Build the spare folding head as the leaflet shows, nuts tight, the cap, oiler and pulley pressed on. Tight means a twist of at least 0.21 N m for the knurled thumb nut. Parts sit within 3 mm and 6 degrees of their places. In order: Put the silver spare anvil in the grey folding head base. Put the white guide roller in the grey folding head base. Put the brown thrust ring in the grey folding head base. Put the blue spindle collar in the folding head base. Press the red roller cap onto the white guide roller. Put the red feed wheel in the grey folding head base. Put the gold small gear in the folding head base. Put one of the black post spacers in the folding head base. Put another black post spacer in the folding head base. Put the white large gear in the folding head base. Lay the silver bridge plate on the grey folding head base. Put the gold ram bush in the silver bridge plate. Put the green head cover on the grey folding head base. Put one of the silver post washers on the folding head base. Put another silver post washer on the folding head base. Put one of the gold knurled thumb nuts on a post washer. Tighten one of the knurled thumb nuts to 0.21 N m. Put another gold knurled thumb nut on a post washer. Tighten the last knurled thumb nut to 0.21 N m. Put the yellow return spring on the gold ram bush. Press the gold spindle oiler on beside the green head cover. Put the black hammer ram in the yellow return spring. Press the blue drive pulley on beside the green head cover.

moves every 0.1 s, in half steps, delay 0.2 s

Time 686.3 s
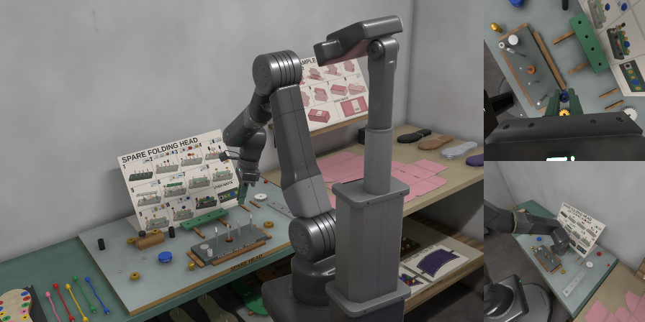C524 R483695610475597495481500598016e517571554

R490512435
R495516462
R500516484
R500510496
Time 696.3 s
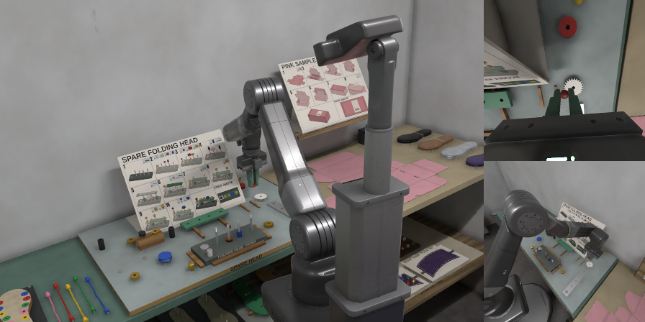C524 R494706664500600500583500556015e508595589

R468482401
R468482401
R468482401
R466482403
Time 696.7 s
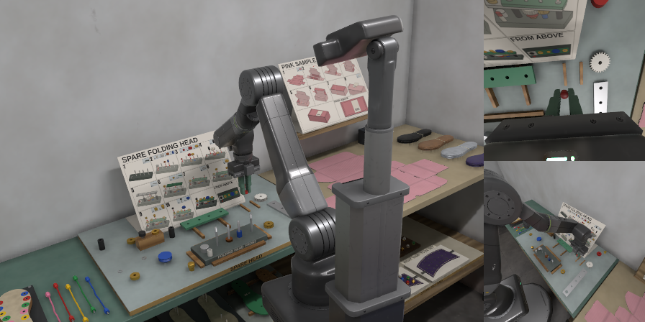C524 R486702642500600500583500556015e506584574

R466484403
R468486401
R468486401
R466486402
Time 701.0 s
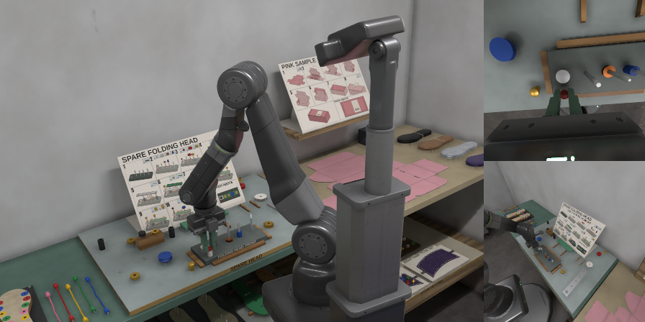C524 R459711567499600500583500556015e494573536

R502498500
R502496500
hold
hold
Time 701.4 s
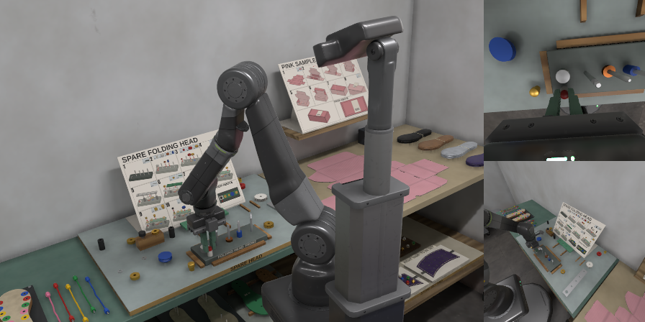C524 R459711567500600500583500556014e495573535

R502496500500500500510
R502496500500500500508
hold
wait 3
R506486499500498500500
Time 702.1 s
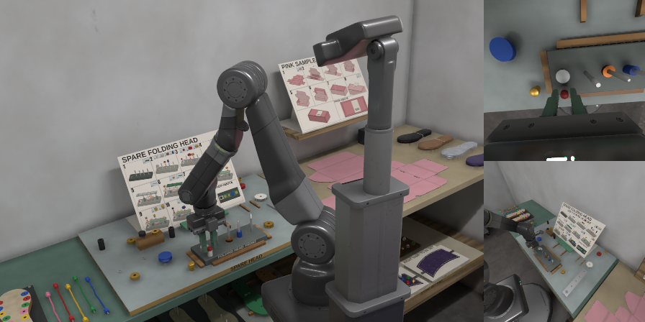C524 R459711567500600500583500556022e495573535

R510460503502496502500
R523444521502492502500
R542444547504486501500
R549454570504482503529
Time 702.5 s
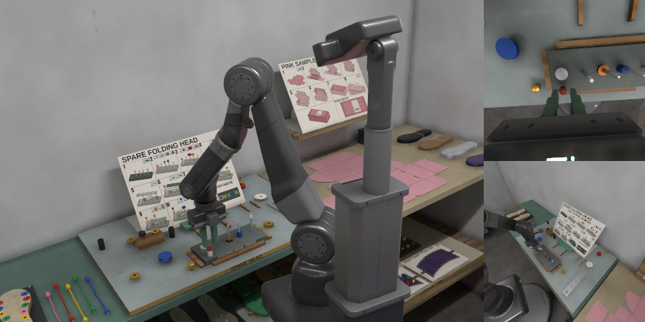C524 R460705568499600501582500558022e499571534

R547468585505480505500
R542480594507480505500
R536486598506478503500
R533490601506478503500
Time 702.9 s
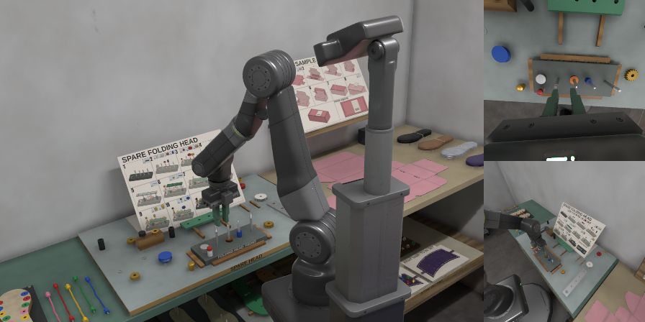C524 R470696584495600503573501569029e511568535

R529496601507478505500
R527500601507476505500
R525500604505476505500
R521502602505476507500
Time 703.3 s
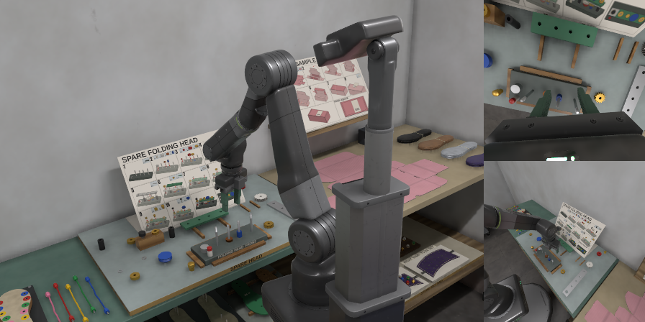C524 R477694606491599507560500580051e512569544

R519504602505476507500
R519504600505476507500
R517506601505476507500
R517508601505476507500
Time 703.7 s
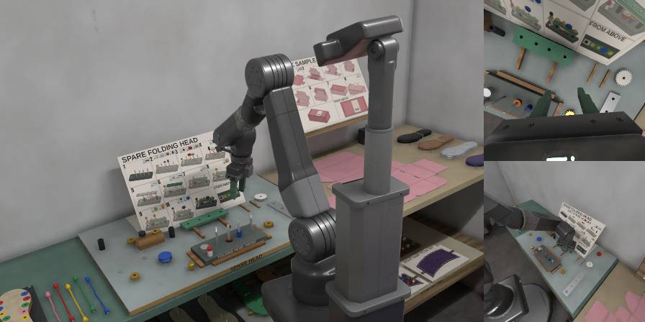C524 R481695630484598507544501590051e512574558

R515510601505476507500
R512510599505476507500
R510512597503478508500
R508514598503478508500
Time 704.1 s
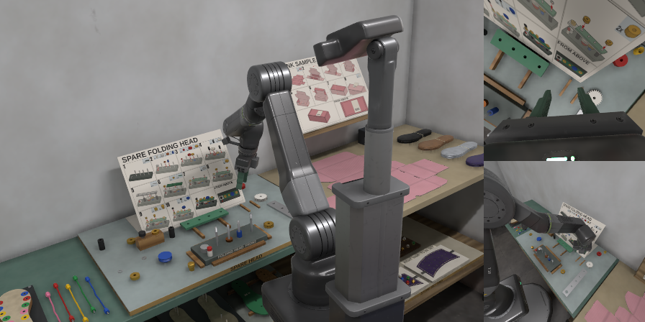C524 R484697653477597506526500597051e512582574

R506518600503478508500
R504522598501480506500
R502526596501480506500
R499530587503482508500
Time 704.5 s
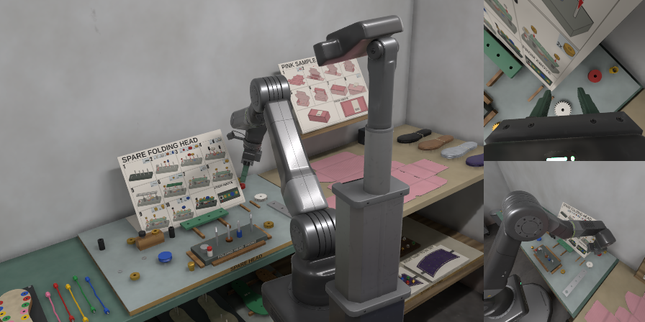C524 R485701675471596502509500600051e513595591

R495534573503486506500
R492532551500490504500
R491528527500492504500
R493518509
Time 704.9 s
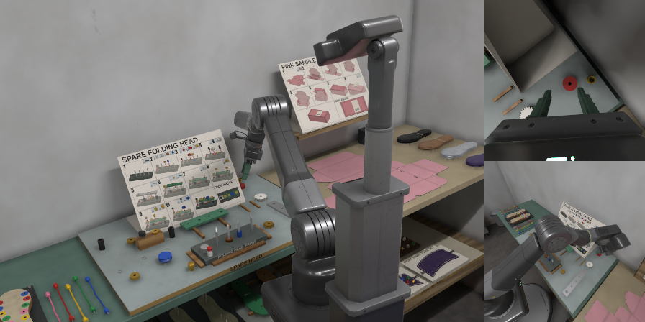C524 R485709693467594498496501600051e512614607

R496508500
hold
hold
hold
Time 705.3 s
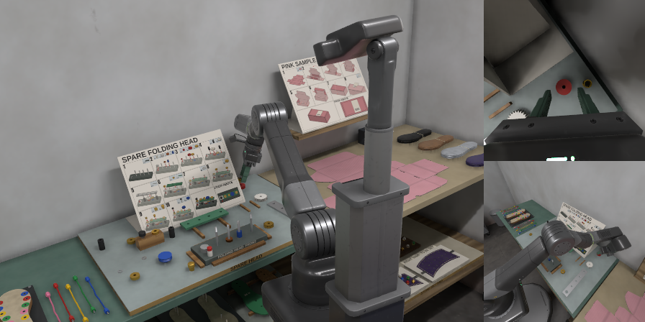C524 R483712696466594498494500600051e512621611

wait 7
R498498496
hold
hold
hold
hold
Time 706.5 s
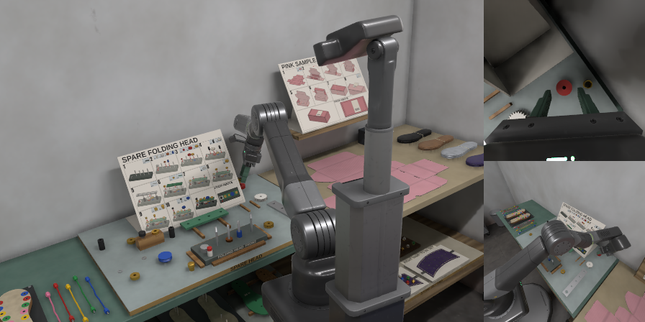C524 R483712696466594498494500600051e512621611

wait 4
R494516497
R487532496
R487536496
R490530497
R492522499
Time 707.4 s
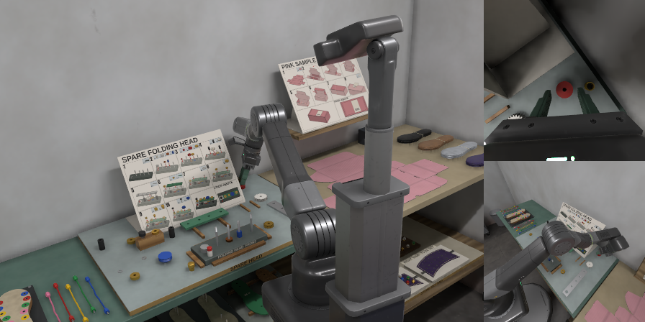C524 R482716695466594498494500600051e511623611

R496512499
R498504498
hold
hold
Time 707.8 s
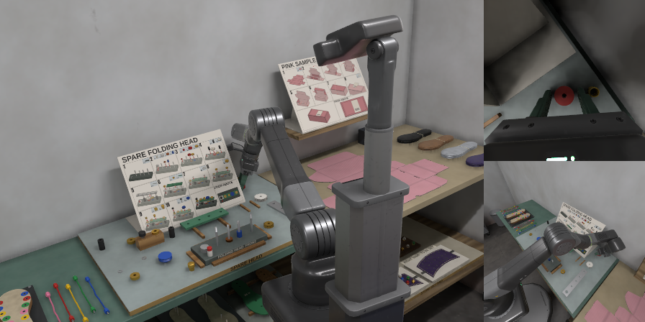C524 R480721695466594498494500600051e509626612

R500502498500498500480
hold
hold
hold
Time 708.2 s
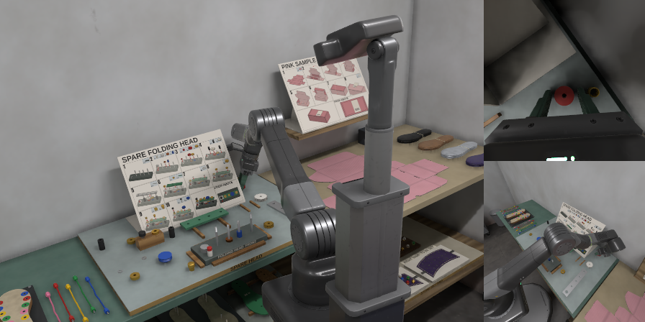C524 R480721695466594497493500600051e509626613

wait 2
R500502498500502500493
R500502498500502500504
R500502496500500500500
hold
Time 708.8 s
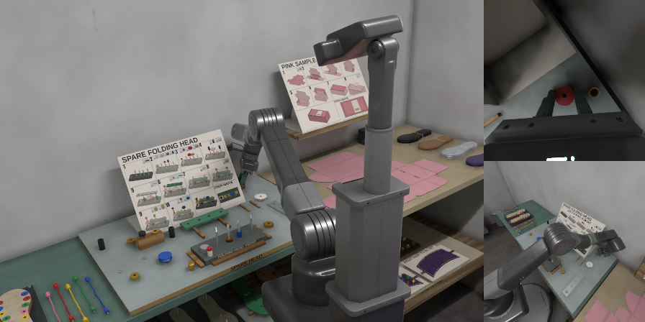C524 R480721695466594498493500600036e509626613

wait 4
R511478489
R521456475
R532448448
R534456419
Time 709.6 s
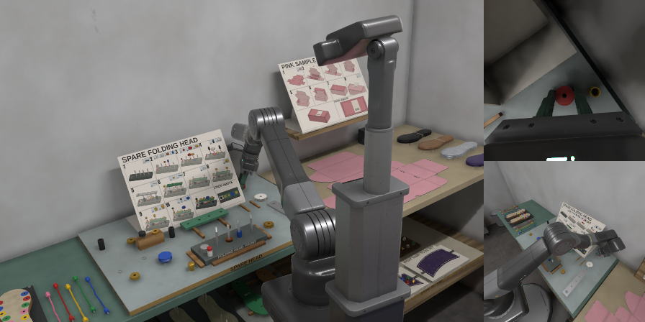C524 R481720694466594497493500600036e510624612

R524462404
R514466400
R503470399
R497470398
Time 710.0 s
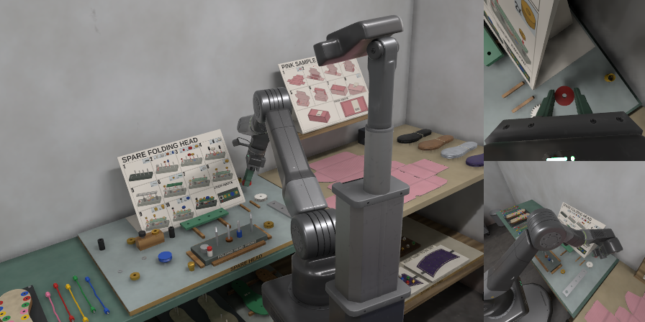C524 R487710679465594498494500600036e514605601

R491470398
R485470399
R483472399
R481472398
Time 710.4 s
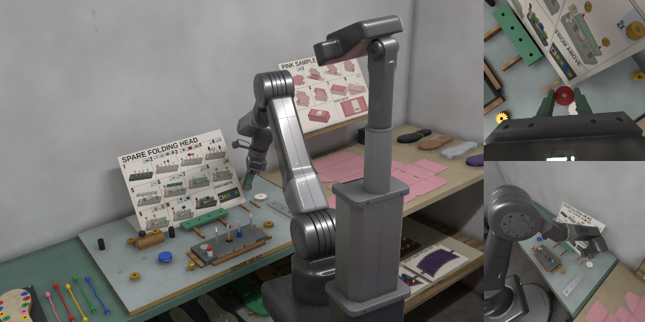C524 R487704657466594498494500600036e515589586

R479474398
R477476400
R477478400
R477480398
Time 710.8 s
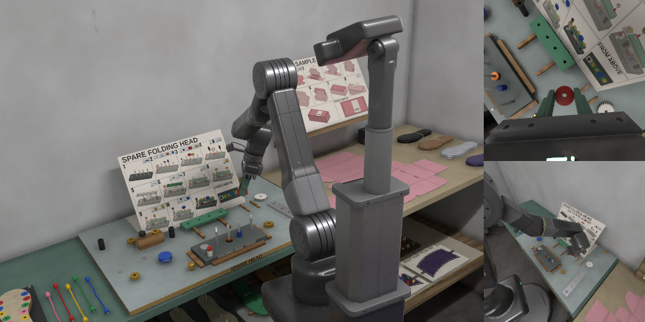C524 R483698634466594498494500600036e516578569

R475484398
R475488398
R475494398
R478500402
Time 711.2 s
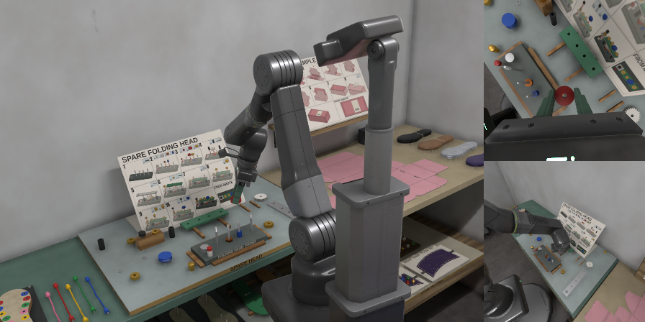C524 R478694612466594498494500600036e517570552

R482510420
R488518439
R494518465
R496514486
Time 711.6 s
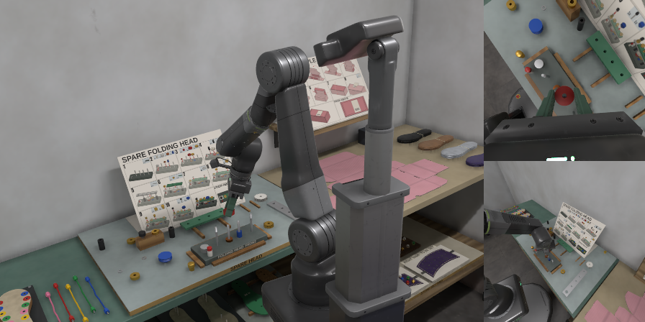C524 R473694591466594498494500600036e519567539

R500508496
hold
hold
hold
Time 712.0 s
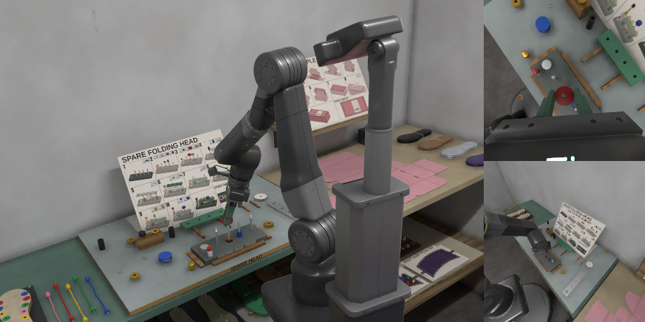C524 R472697586466594498493500600036e518567539

hold
hold
R500500500
hold
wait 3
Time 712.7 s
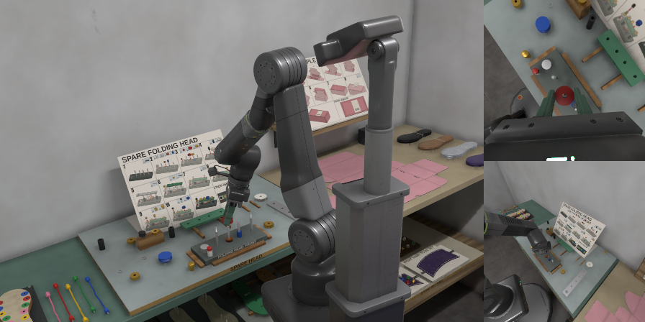C524 R472698586466594498493500600036e518567539

R502500500
hold
R502500502
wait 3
R502512498
R502528498
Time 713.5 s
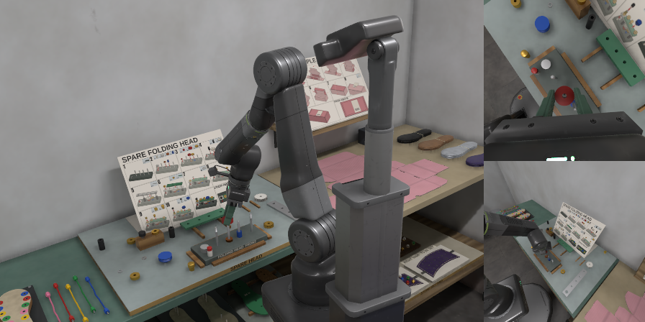C524 R472698587466594498493500600036e518567539

R500544500
R500552500
R502552500
R502544500
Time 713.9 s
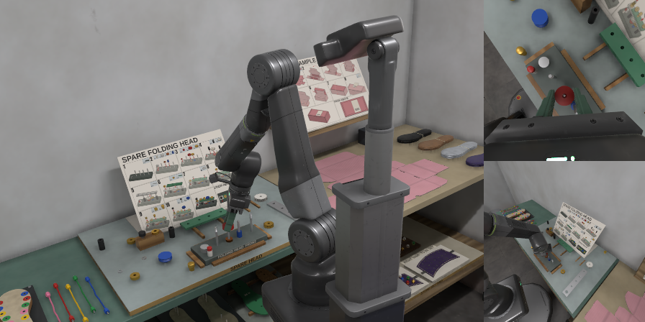C524 R472705587466594498493500600036e514569544

R502528498
R502514498
R502506498
hold
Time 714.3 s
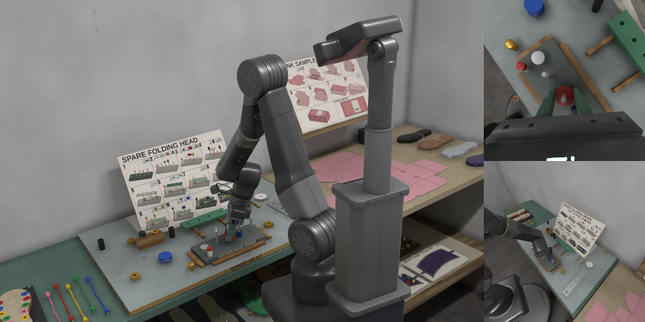C524 R472713587466594498493500600036e507573552

hold
R502502500500500500510
R502502500500500500508
hold
hold
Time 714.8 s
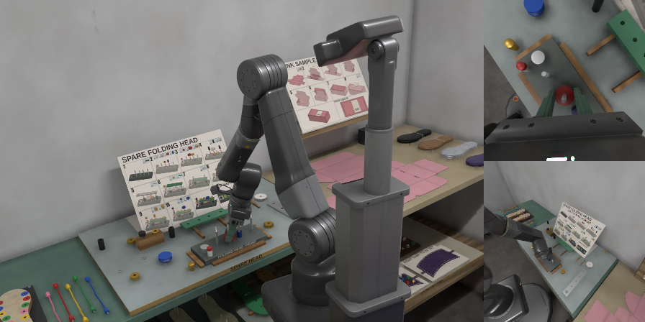C524 R472714587465594498493500600036e507573552

hold
hold
R506484501
R517460504
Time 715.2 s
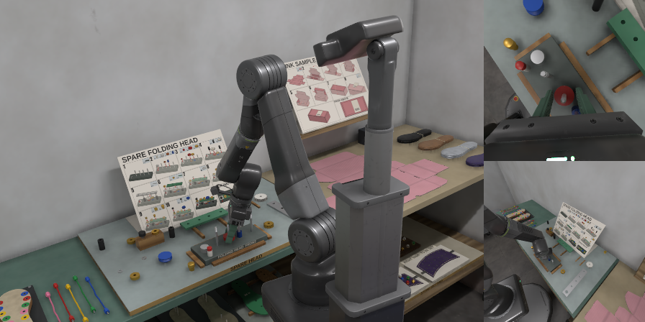C524 R472714587466594498493500600044e507573553

R538448517501498496500
R564452540500496488500
R582470556501492480506
R591492563503490473500
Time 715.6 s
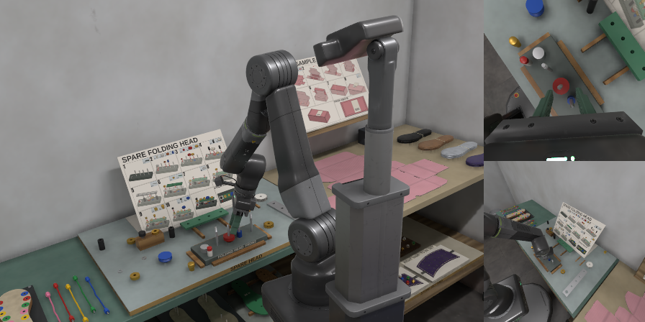C524 R478706590468595498492500600044e513570548

R589510566502490471500
R583524568504490471500
R570532564505490475500
R549536554505492479500
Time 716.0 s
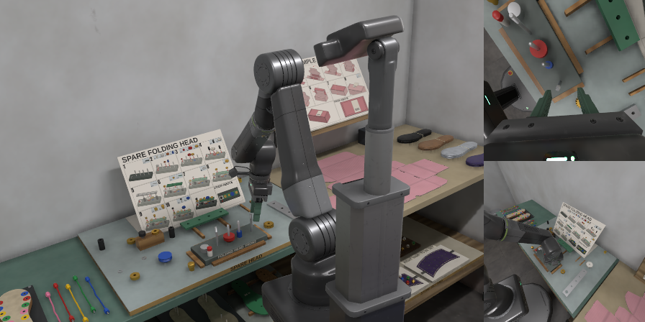C524 R497705604487599498485500599050e517570552

R527534539504496485500
R511524521
R505514507
hold
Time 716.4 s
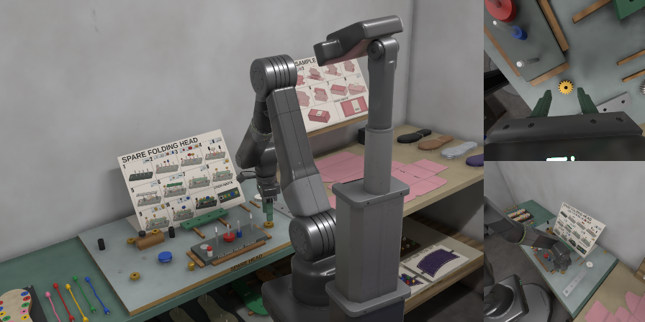C524 R506712615500600500481500598050e515576563

hold
hold
hold
hold
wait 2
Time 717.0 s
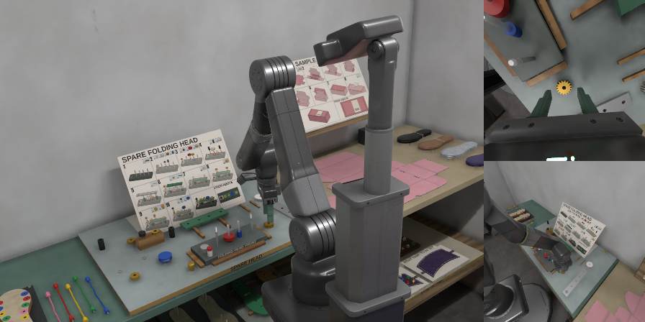C524 R507713615500600500481500598050e514577565

R500516498
R500530498
R498534498
R500528498
R502520498
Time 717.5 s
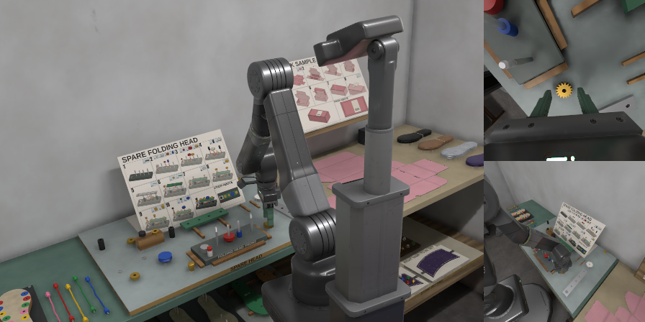C524 R507718615500600500481500598050e512578568

R502512500
hold
R500500498
R500498498500500500474
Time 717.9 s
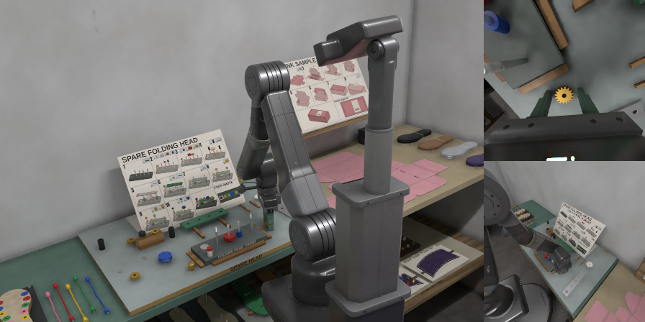C524 R507722615500600500481500598050e510581572

hold
hold
hold
hold
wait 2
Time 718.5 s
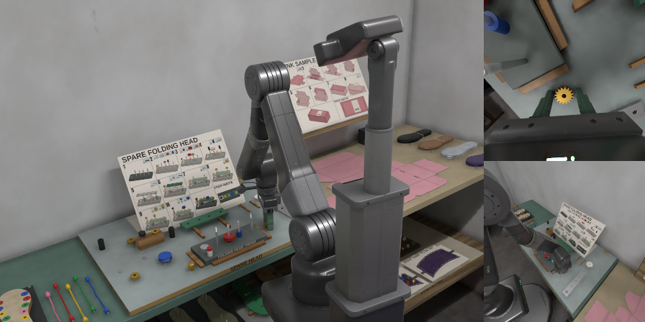C524 R507722615500600500481500598033e510581572

hold
R497472494500500500493
R493442491500502500500
R479420480500506500500
R466412468500508500500
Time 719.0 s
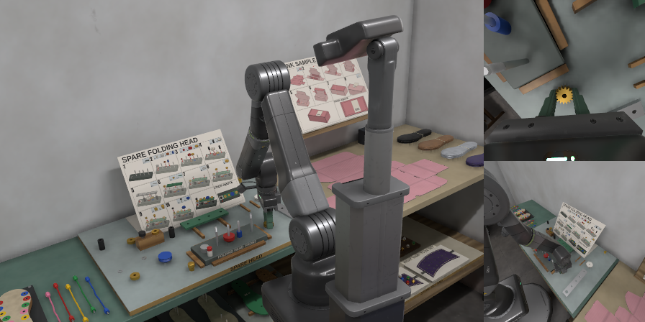C524 R506720615500600500481500598030e511580570

R452416456500508500500
R445430446500508500500
R436452439500508500500
R432472436498508500500
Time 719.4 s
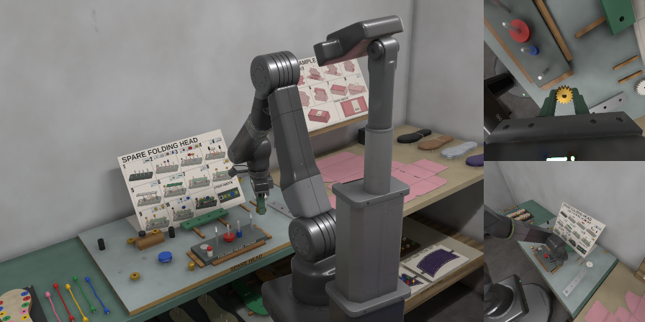C524 R499701609500600500486500599030e516571552

R441494445498508500500
R455512459
R475518477500502502500
R491516489
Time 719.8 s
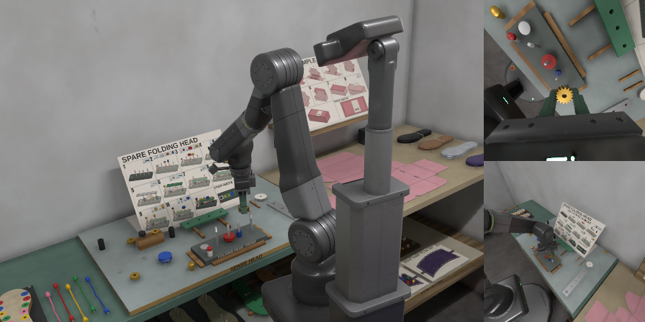C524 R485695595501600500492500600030e515568541

hold
R502502500
R502500500
hold
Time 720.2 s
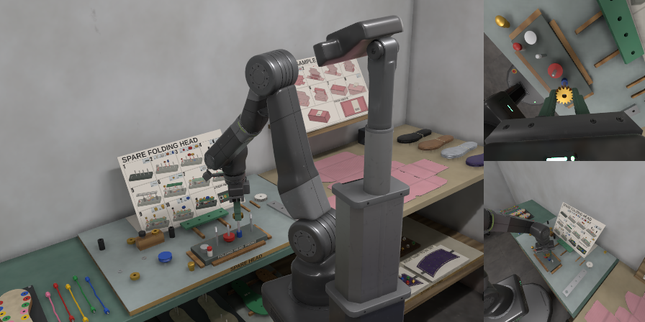C524 R482698592500600500493500600030e513568541

hold
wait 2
R500512500
R500524500500502500500
R500536500
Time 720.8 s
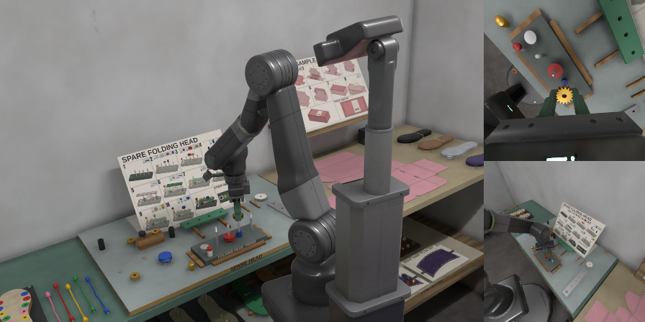C524 R482698592500600501493499600030e513568541

R502542498
R502540500
R502532500
R502522498
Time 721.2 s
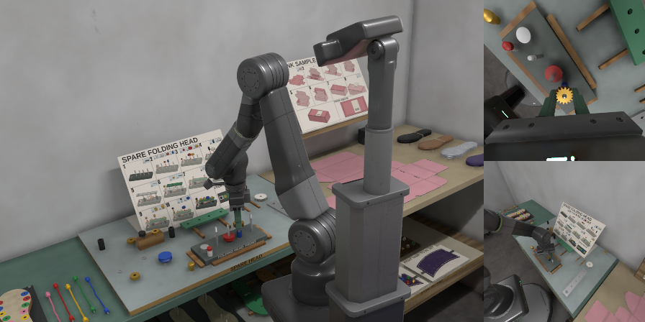C524 R482707592500600500494500600030e507571546

R500512498
hold
hold
R502500500500500500510
